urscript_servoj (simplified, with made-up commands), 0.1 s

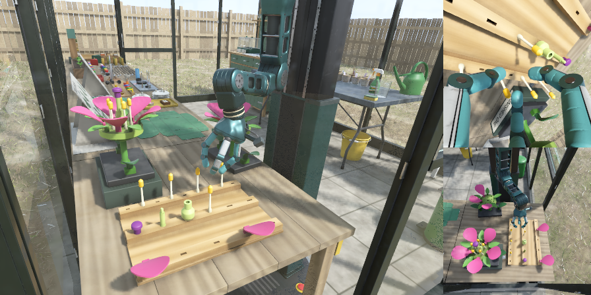R joints -20 -14 115 10 -112 30, 319 82 139, 44 -1 -90, 89 -13 43, 37, tips 0 -27 152, 23 13 152, -23 13 152. Torso joints 826. Base. Camera 697 649 509, -53 -74 -41, -83 56 4
servoj([-0.3523, -0.2449, 2.0091, 0.1711, -1.9579, 0.5179])
rq_move(191)
set_thumb([0.000, -0.027, 0.152])
set_index([0.023, 0.013, 0.152])
set_middle([-0.023, 0.013, 0.152])
set_torso([0.826])
set_base([0.000, 0.000, 0.0000])

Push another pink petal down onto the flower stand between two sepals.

servoj([-0.4487, -0.1621, 1.9229, 0.3132, -1.9490, 0.7909])
rq_move(190)
set_index([0.024, 0.013, 0.152])
set_middle([-0.024, 0.013, 0.152])
set_base([0.000, 0.000, -0.0001])
